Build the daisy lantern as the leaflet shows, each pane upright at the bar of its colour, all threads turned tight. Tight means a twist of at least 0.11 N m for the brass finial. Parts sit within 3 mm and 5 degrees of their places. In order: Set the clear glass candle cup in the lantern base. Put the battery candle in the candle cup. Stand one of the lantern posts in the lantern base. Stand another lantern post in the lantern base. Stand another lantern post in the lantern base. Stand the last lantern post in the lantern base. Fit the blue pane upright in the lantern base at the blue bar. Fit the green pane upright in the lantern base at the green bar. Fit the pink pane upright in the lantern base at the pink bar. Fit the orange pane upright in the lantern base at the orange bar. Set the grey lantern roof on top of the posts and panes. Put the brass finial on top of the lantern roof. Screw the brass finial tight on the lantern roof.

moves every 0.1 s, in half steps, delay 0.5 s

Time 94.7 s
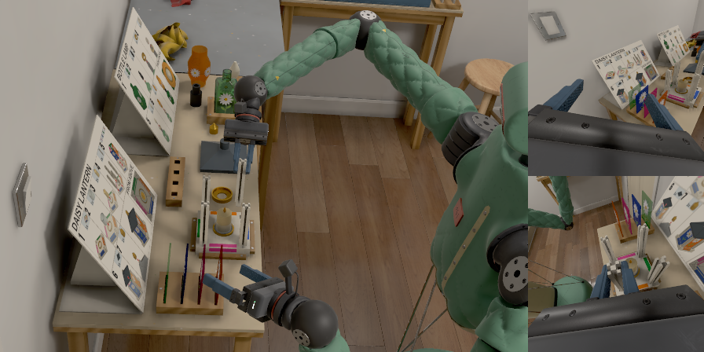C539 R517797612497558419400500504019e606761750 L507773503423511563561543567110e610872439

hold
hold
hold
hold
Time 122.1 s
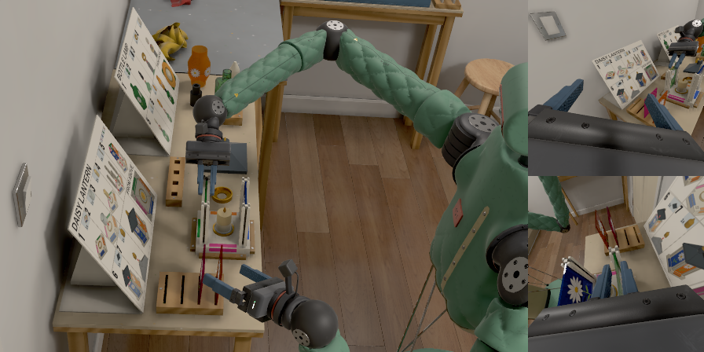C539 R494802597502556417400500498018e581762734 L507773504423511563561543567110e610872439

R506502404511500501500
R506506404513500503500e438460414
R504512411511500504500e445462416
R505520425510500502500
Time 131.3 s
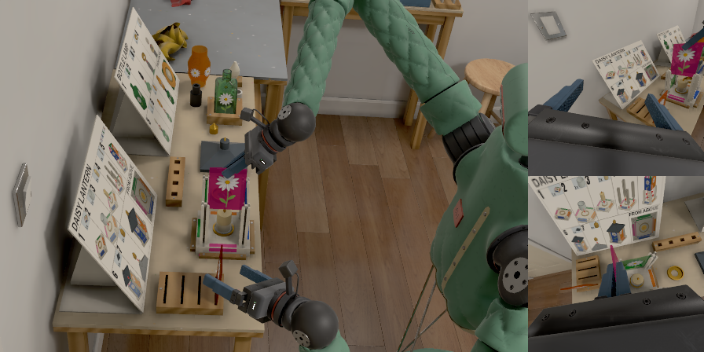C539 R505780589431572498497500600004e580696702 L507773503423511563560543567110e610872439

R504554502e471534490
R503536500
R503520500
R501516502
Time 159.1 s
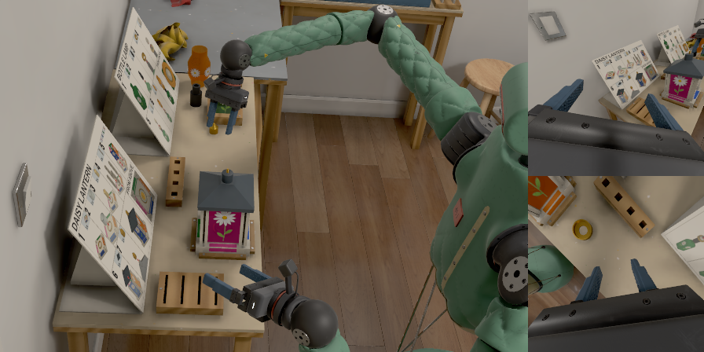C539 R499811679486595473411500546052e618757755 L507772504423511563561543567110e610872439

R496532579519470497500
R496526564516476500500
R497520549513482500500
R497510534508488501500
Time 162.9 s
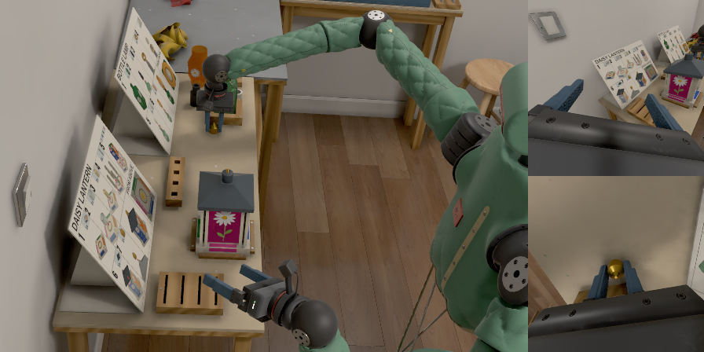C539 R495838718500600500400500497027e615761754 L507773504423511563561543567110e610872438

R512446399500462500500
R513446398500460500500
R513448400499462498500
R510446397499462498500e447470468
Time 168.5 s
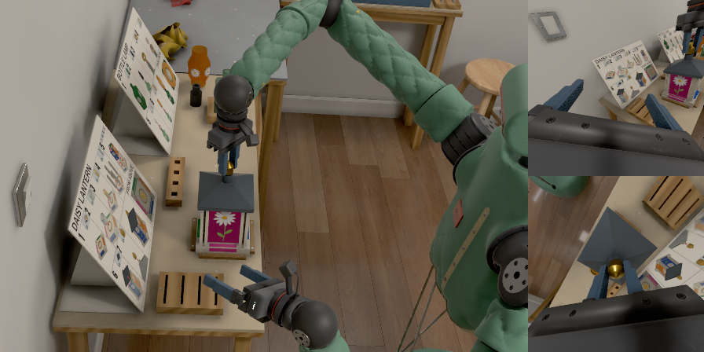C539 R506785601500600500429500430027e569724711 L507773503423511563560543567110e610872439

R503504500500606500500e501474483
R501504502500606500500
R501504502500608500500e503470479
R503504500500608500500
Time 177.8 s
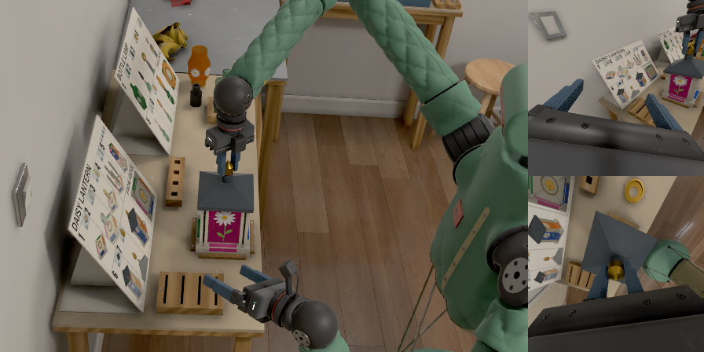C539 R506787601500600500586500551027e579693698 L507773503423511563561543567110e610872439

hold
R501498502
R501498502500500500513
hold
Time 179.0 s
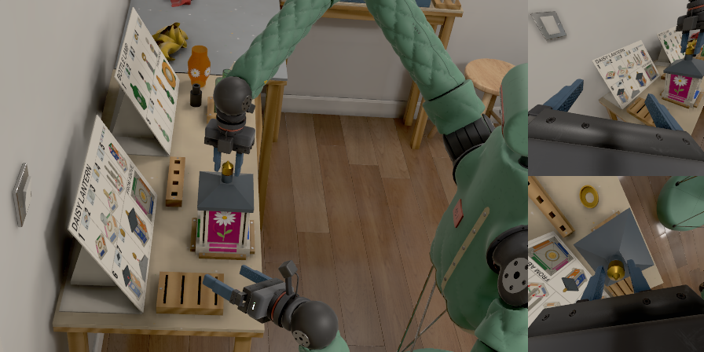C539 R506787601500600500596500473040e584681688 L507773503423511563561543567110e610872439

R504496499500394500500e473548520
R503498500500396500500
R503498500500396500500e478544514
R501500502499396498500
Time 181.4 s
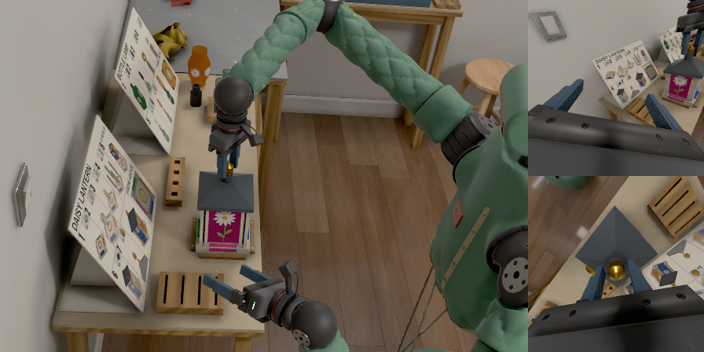C539 R506787601500600500464500407040e567729712 L507773503423511563561543567110e610872439

R503498500500470500500
hold
R503496500500500500460
hold
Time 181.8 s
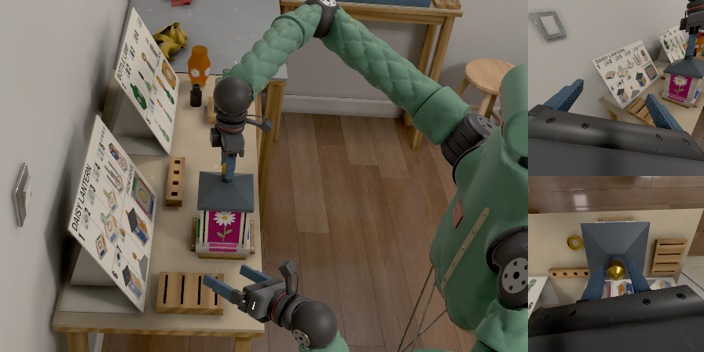C539 R506787601500600500541500409040e566734713 L507773503423511563561543567110e609872438

hold
R500498500
hold
hold
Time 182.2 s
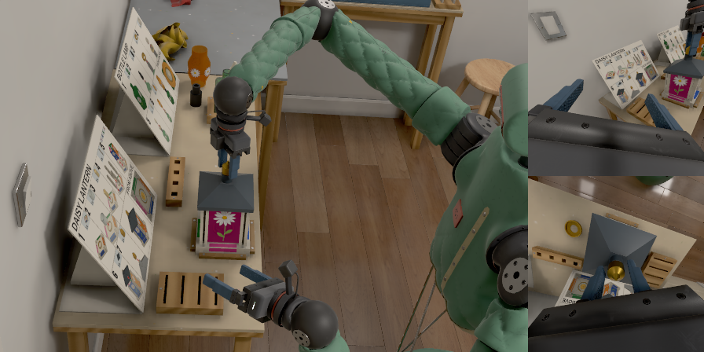C539 R507787601500600500553500415040e566735713 L507773503423511563561543567110e610872438

R503498500
R503498500500532500500
R503498500500574500500e498486491
R502498499500598500500
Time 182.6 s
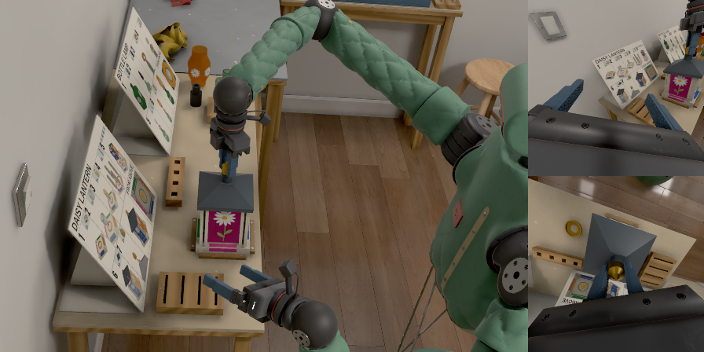C539 R506787601500600500553500415027e566735713 L507773503423511563561543567110e610872439

R502498499500604500500e499482490
R501498502500608500500
R503498500500606500500e499482490
R503498500500604500500
R503498500500604500500e498478486
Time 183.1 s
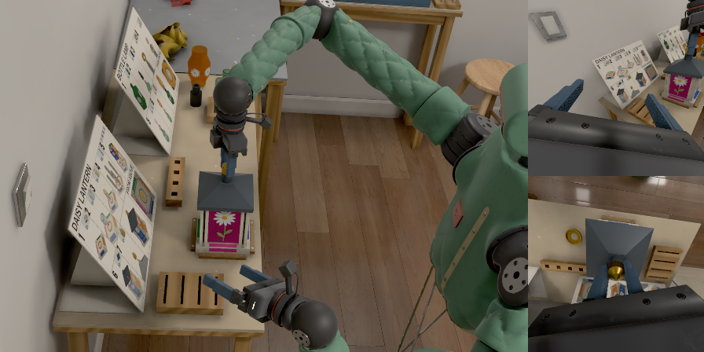C539 R507787601500600500520500402027e566732713 L507773503423511563561543567110e610872439

R501498502500606500500
R501498502502608499500e498478486
R503498500500608500500
R503498500500604500500e500480487
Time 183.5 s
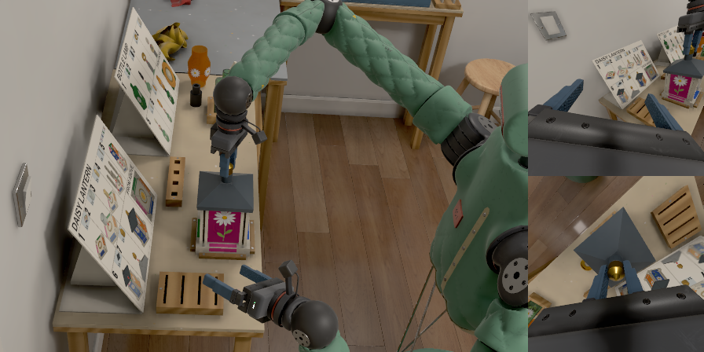C539 R506787601500600500452500412027e568728712 L507773503423511563561543567110e609872438

R501498502500604500500
R503498500500606500500e501474483
R503498500500606500500
R503498500500606500500e500472482
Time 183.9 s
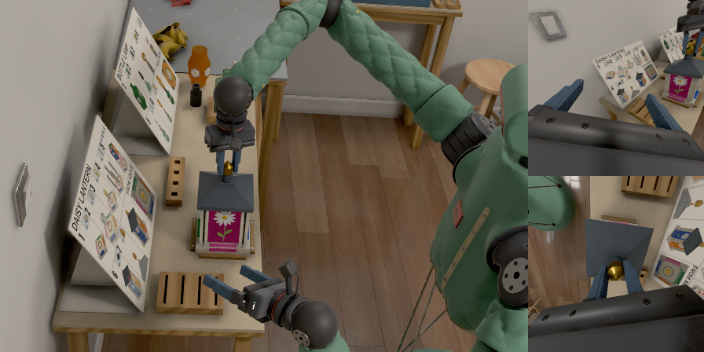C539 R506787601500600500401500483027e570722711 L507773503423511563560543567110e610872439

R503498500500606500500
R503498500500604500500e502472480
R503498500500606500500
R503498500500604500500e502470477
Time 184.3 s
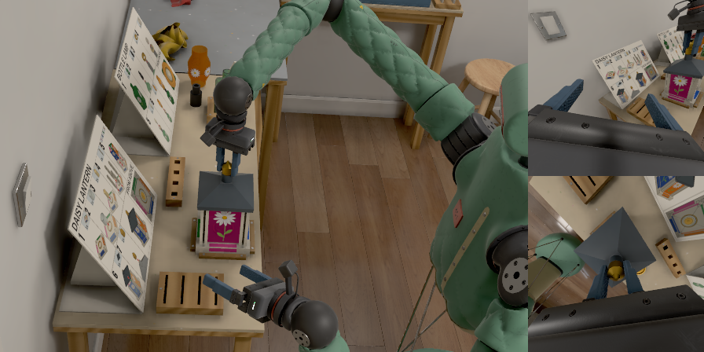C539 R506787601500600500418500558027e572716709 L507773503423511563561543567110e609872439

R503498500500604500500
R503498500500604500500e502468475
R503498500500604500500
R502498499500604500500e504464471
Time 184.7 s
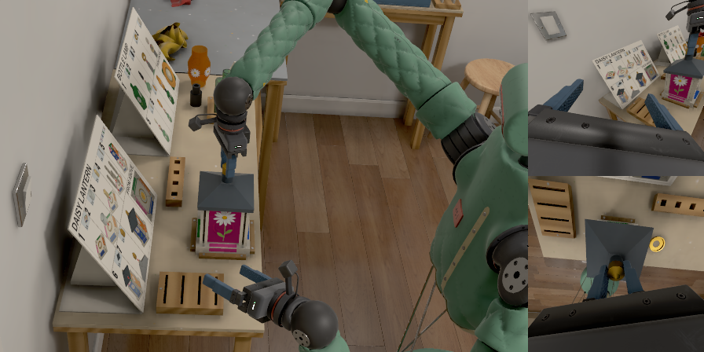C539 R506787601500600500485500599027e574708706 L507773503423511563561543567110e610872439

R503500500500608500500
R503500500500606500500e506460464
R501500502500604500500
R501500502500604500500
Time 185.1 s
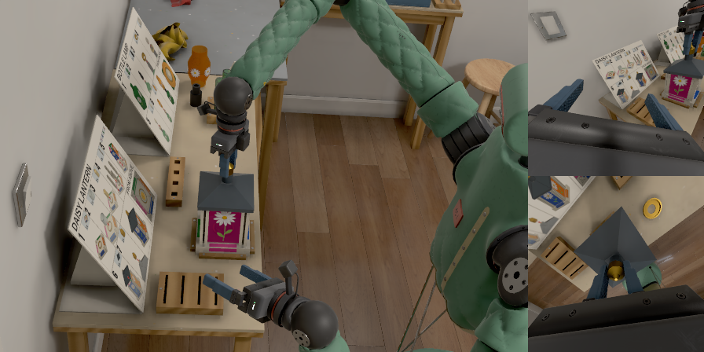C539 R507787601500600500559500581027e577700702 L507773503423511563561543567110e610872439

R503498500500576500500
R503498500500530500500
R501500502500506500500
hold
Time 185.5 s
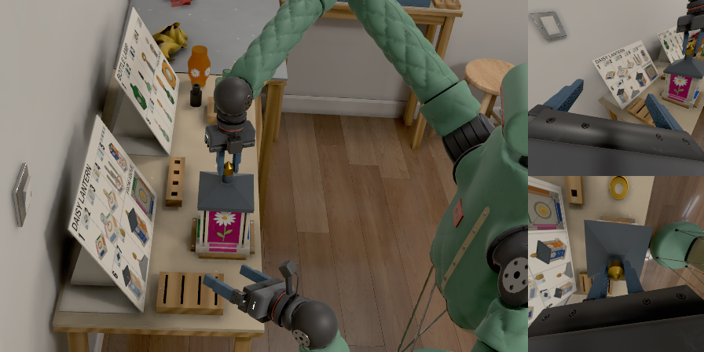C539 R507787601500600500597500524027e579693698 L507773503423511563560543567110e610872439

hold
R501498502500500500513
hold
hold
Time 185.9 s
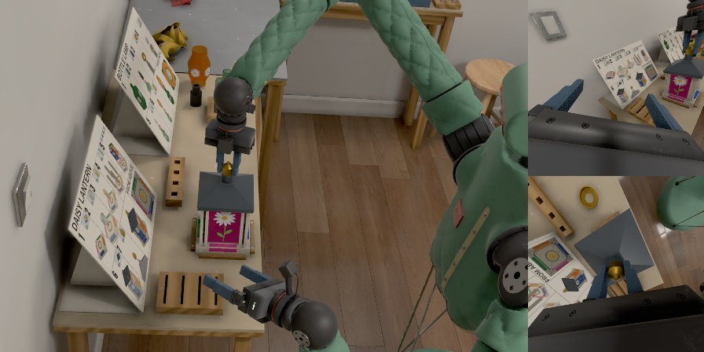C539 R507787601500600500596500472027e582686693 L507773503423511563561543567110e610872439

R503498500
R503498500500492500500
R503498500500458500500
R501498502500422500500e477540519
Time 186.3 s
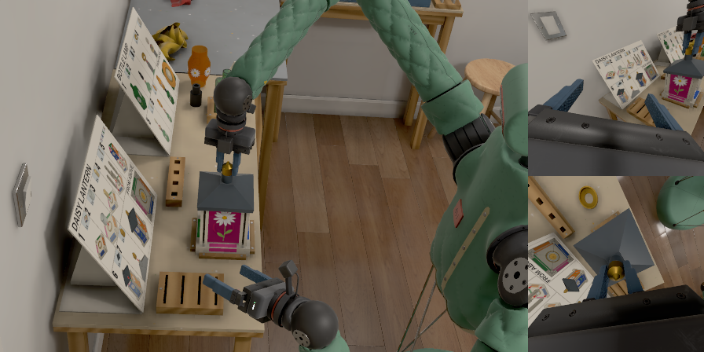C539 R506787601500600500596500471035e582686693 L507773503423511563561543567110e610872439

R501498502498404501500
R503496500500402500500
R504496502500400500500e474546519
R501498502500402500500
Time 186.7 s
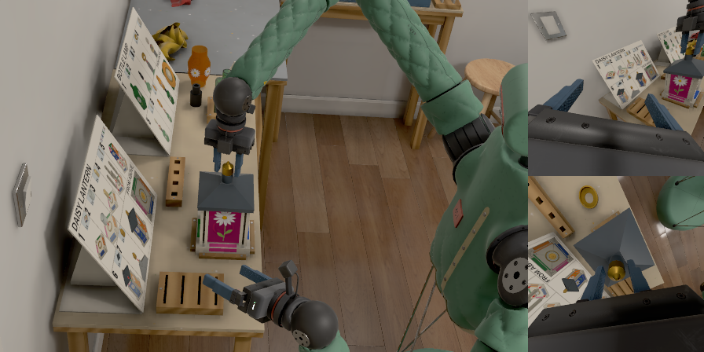C539 R506787601500600500597500477040e581688694 L507773503423511563561543567110e610872439

R503498500500400500500
R503498500500400500500e476542512
R501498502500400500500
R501498502500400500500e479538510
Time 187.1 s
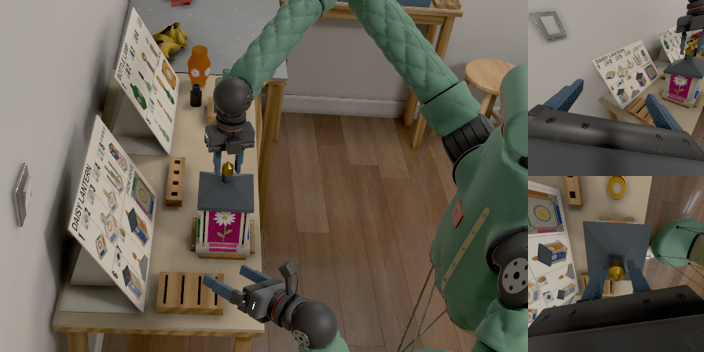C539 R506787601500600500589500546040e578697700 L507773503423511563561543567110e609872438

R503498500498400501500
R503496500498400501500e481538508
R503498500500400500500
R503498500500400500500e480536501
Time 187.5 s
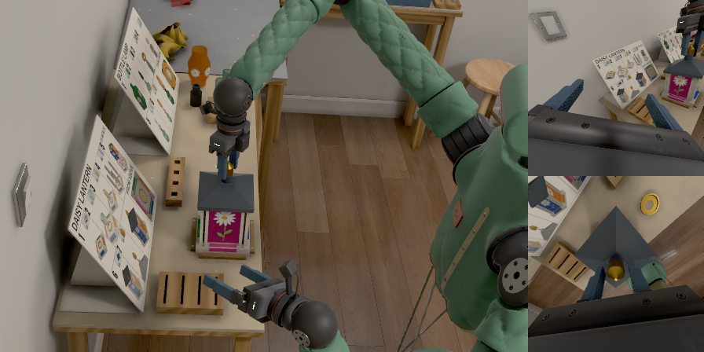C539 R507787601500600500542500591040e575704704 L507773503423511563561543567110e610872438

R502498499500400500500
R500496500500402500500e483532501
R501498502500402500500
R503498500500406500500e484526500
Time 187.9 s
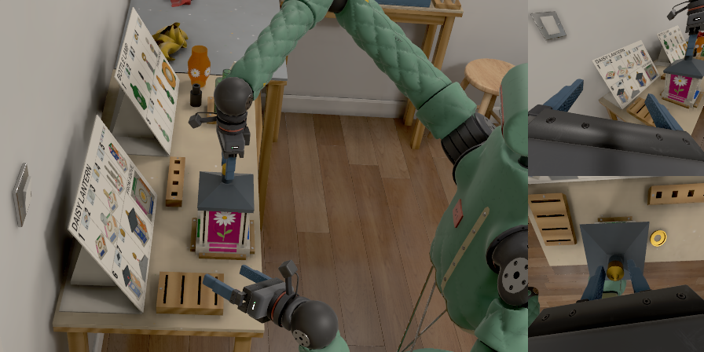C539 R507787601500600500461500592040e572713708 L507773503423511563561543567110e610872439

R503498500500442500500
R503496500500480500500
hold
R502496499500500500460
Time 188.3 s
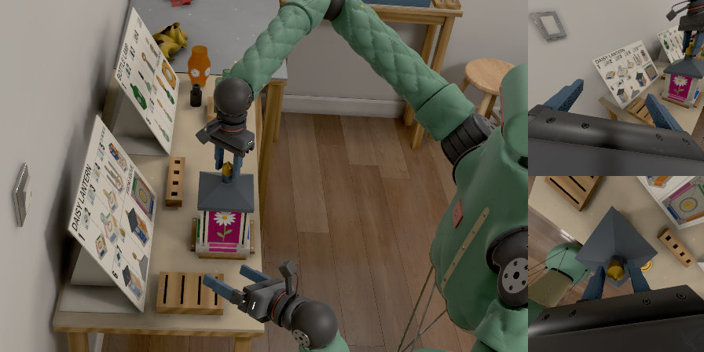C539 R506787601500600500413500549040e571718709 L507773503423511563561543567110e609872438

hold
hold
hold
R503498500500508500500
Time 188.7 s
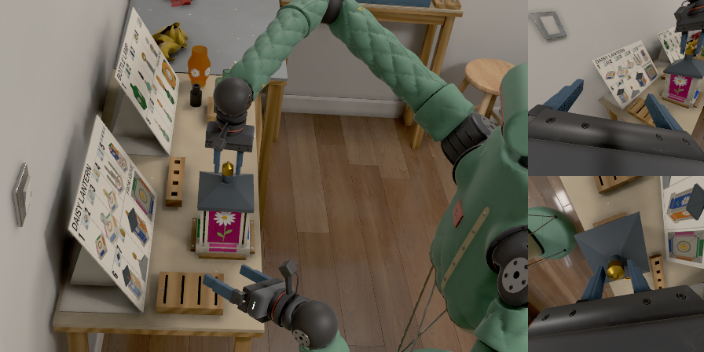C539 R507787601500600500400500506040e570721710 L507773503423511563561543567110e610872439

R503498500500546500500
R503498500500586500500
R501498502500602500500e500476484
R501498502500606500500
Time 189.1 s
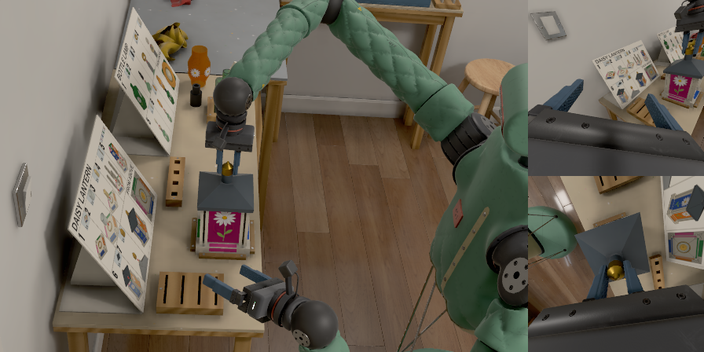C539 R506787601500600500400500506027e570720710 L507773503423511563561543567110e610872439

R503498500500606500500e501474483
R503498500500608500500
R501498502500606500500e503470479
R501498502500608500500
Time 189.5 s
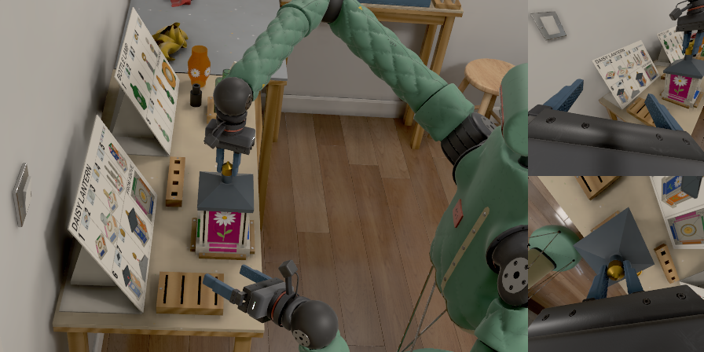C539 R507787601500600500412500548027e571717709 L507773503423511563561543567110e610872439

R503498500500608500500e503468476
R503498500500608500500
R501498502500610500500e504466473
R501498502500602500500
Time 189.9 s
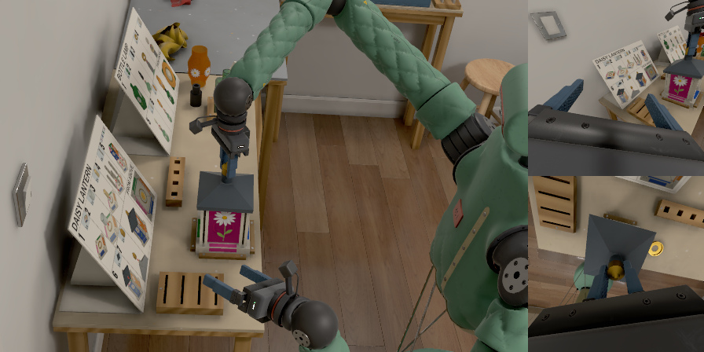C539 R507787601500600500473500596027e573710707 L507773503423511563560543567110e610872439

R503498500500582500500e491500489
R503498500500564500500e483520501
R501498502500554500500e480530507
R501498502500552500500e484524503
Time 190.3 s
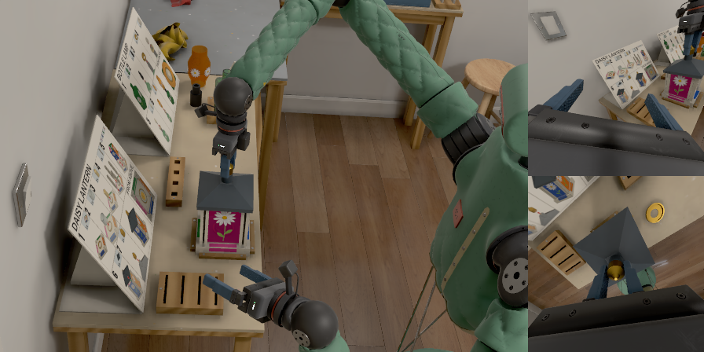C539 R507787601500600500543500590027e576704704 L507773503423511563561543567110e609872439

R501498502500552500500
R503498500500554500500
R503498500500554500500
R503498500500550500500
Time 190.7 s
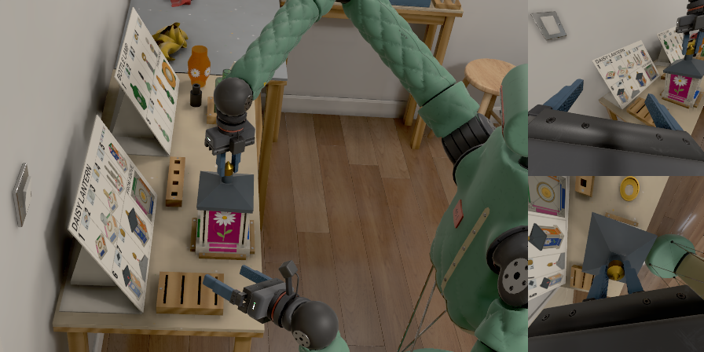C539 R506787601500600500588500547027e576701703 L507773503423511563561543567110e610872439

R501498502500530500500
R501498502500512500500
hold
hold
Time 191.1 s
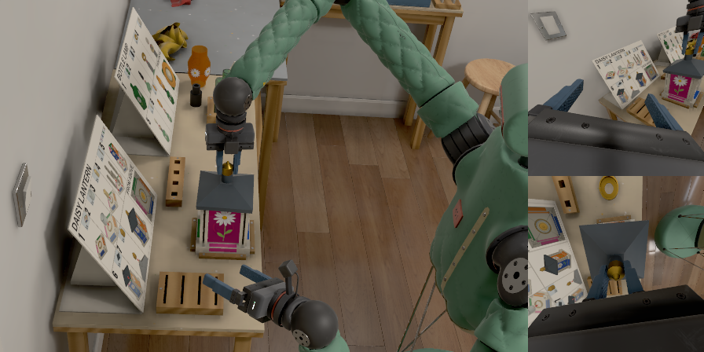C539 R506787601500600500600500509028e576702703 L507773503423511563561543567110e609872438

R503498500500494500500
R503498500500486500513
hold
R503498500500496500500
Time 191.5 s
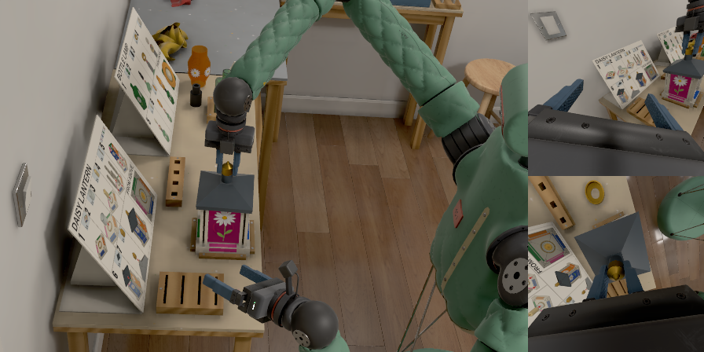C539 R506787601500600500599500486027e577700702 L507773503423511563561543567110e609872438

hold
hold
hold
R501482502
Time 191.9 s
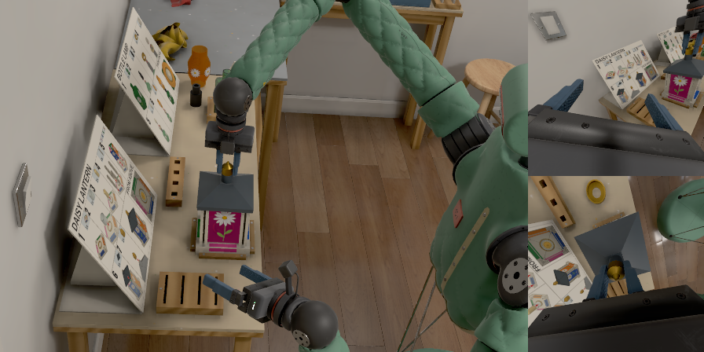C539 R506787601500600500600500491027e577700702 L507773503423511563561543567110e609872439

R501464502
R503446503498500501500
R505438506498500504500e514484501
R508446519493498511500e528492524
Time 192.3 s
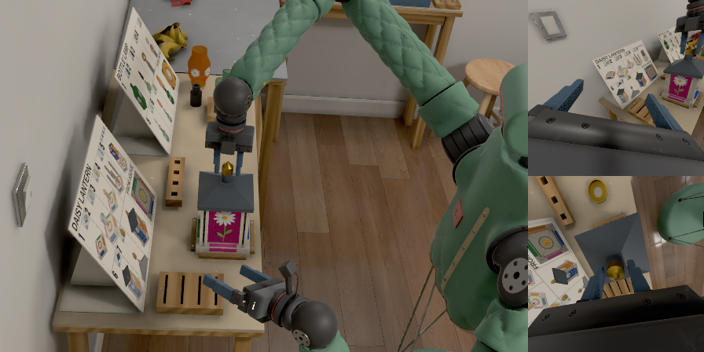C539 R506787601500600500600500493040e577701702 L507773503423511563561543567110e609872438

R510462534487496519500
R510480549482494525500
R511492556480496530500
R512498558479498531500
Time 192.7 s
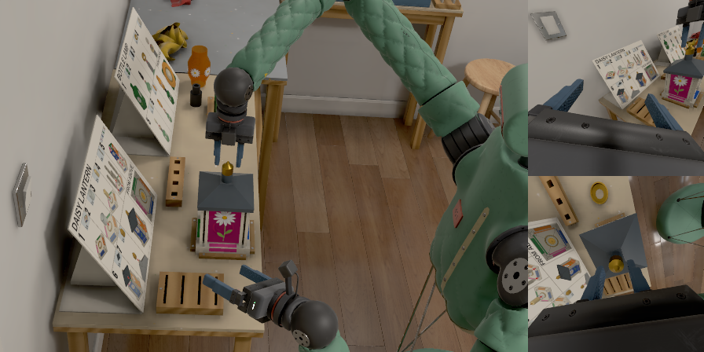C539 R507777602499600499600501492040e580698703 L507773503423511563561543567110e609872438

R514498557477498532500
R514498557476498531500
R514498557476500528500e564594585
R512498555476502528500e563610581
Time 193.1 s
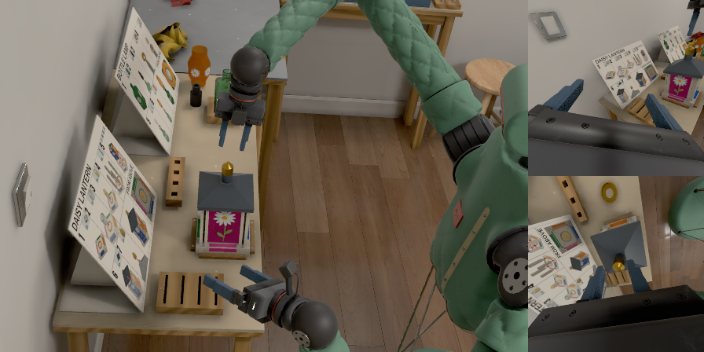C539 R508773611482597487598518495040e593703720 L507773503423511563561543567110e610872439

R512498552478502526500
R512498545480504522500
R510494534484504518500
R508496522489502512500
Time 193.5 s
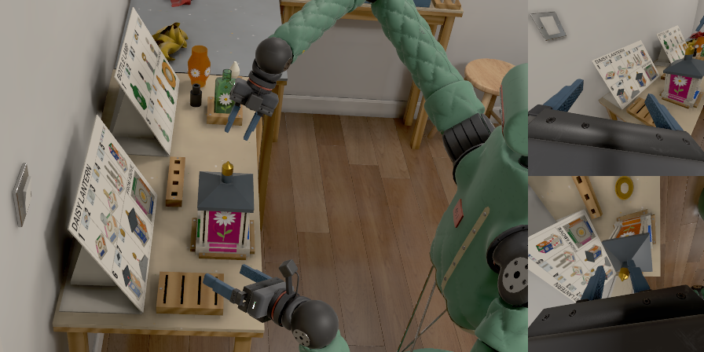C539 R510773622463589473593536491040e605715735 L507772503423511563561543567110e610872439

R505496512494502505500
R503498503497500503500
R503498500
hold
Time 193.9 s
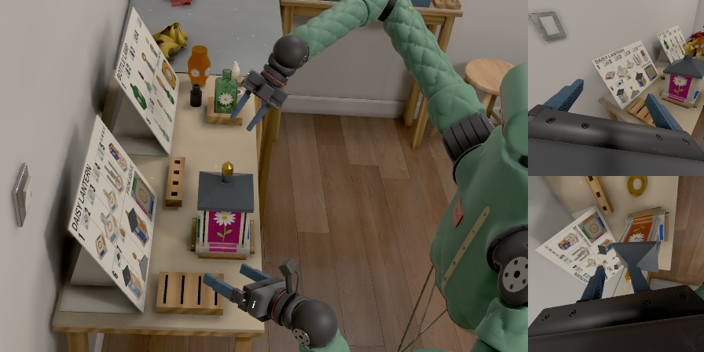C539 R513773633447575460584550482040e620737751 L507772504423511563561543567110e609872438

hold
hold
hold
R502496496
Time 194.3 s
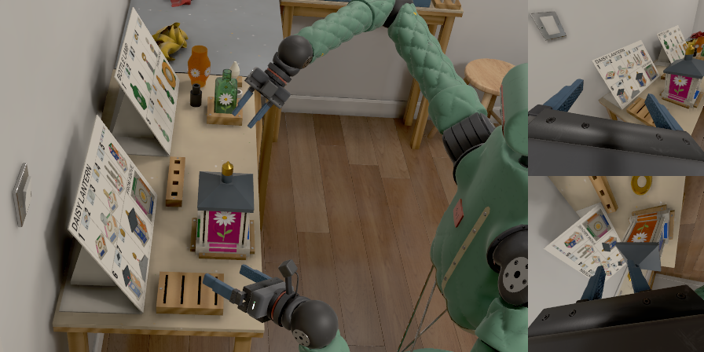C539 R513773636443571457582553480040e626744755 L507773503423511563561543567110e610872438

R503496495
hold
hold
hold
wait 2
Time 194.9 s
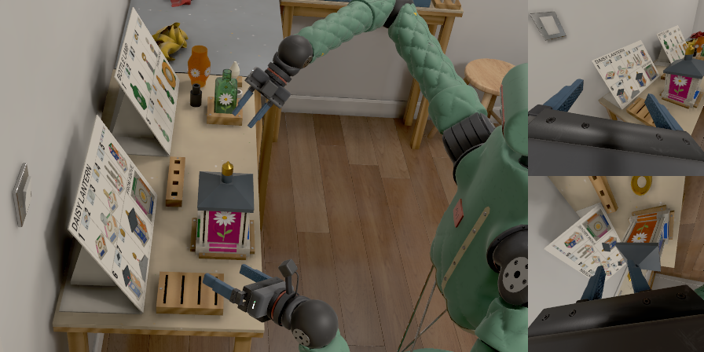C539 R513772636444571457582553480040e626744755 L507773504423511563561543567110e609872439

hold
hold
hold
hold
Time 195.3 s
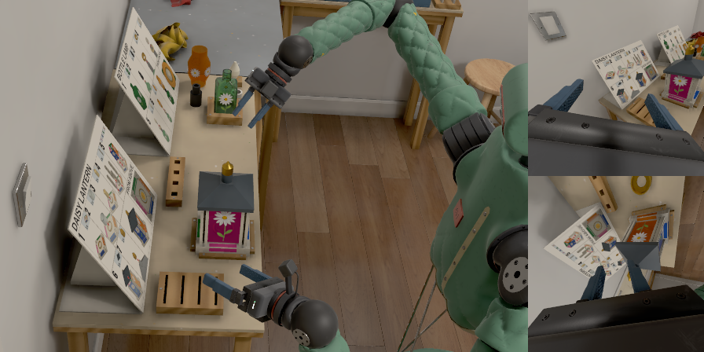C539 R513772636444571457582553480040e626744755 L507773504423511563561543567110e609872439

hold
hold
hold
hold
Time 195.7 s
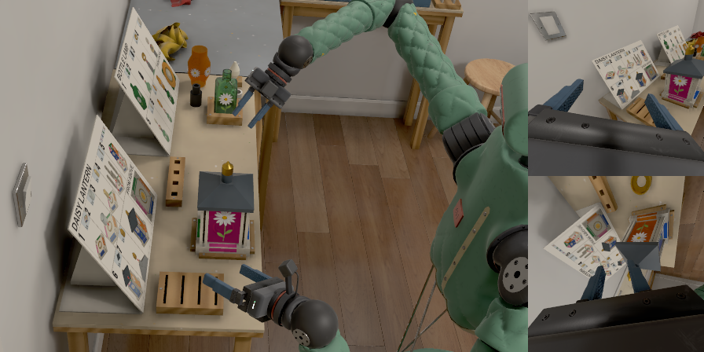C539 R513772635444571457582553480040e626744755 L507773504423511563561543567110e609872439

done
